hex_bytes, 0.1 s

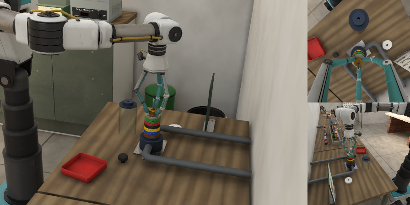R 30 585 1224, 0 100 0, 98 0 20, 26, tips 0 -20 199, 16 10 199, -16 10 200. Base. Camera 739, 2 41 91, 100 -5 0

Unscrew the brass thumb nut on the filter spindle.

8008008007FF803AB4D638007E6802814803801800800800800800800
